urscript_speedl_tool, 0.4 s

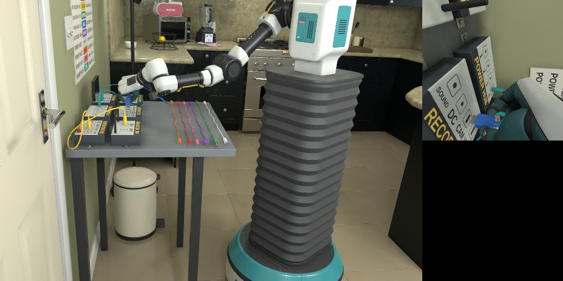R -323 402 1539, -18 71 68, -97 0 -25, 6, tips 17 32 124, 16 62 125, 7 45 62, -10 43 56, -22 42 51. Base. Camera 1338, 2 34 94, 100 -6 0

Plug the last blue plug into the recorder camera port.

speedl(in_tool([0.002, 0.002, 0.003, 0.00, -0.06, 0.01]), a=5)
rq_move(255)
set_thumb([0.000, 0.000, 0.000])
set_index([0.000, 0.000, 0.000])
set_middle([0.000, 0.000, 0.000])
set_ring([0.000, 0.000, 0.000])
set_little([0.000, 0.000, 0.000])
set_base([0.000, 0.000, 0.000])
